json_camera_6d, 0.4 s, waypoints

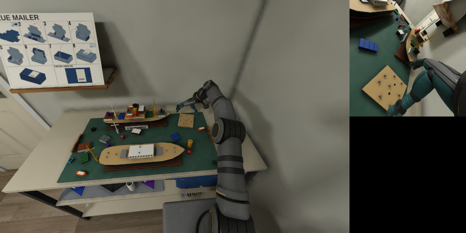R 76 -26 828, 0 66 75, -99 -12 10, 81, tips 13 -21 97, 18 100 98, 3 100 99. Base. Head -5 44. Camera 645, 0 -72 -69
{"arm": {"position": [0.076, -0.026, 0.828], "rotation": [-0.157, 0.738, -0.656, -0.988, -0.120, 0.102], "gripper": 0.081, "thumb": [0.013, -0.021, 0.097], "index": [0.018, 0.100, 0.098], "middle": [0.003, 0.100, 0.099]}, "base": [0.000, 0.000, 0.000], "head": [-0.082, 0.760]}

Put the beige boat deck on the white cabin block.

{"arm": {"position": [0.076, 0.010, 0.871], "rotation": [-0.158, 0.747, -0.646, -0.987, -0.121, 0.102], "gripper": 0.081, "thumb": [0.013, -0.022, 0.097], "index": [0.018, 0.100, 0.097], "middle": [0.003, 0.100, 0.099]}, "base": [0.000, 0.000, -0.001], "head": [-0.083, 0.760]}
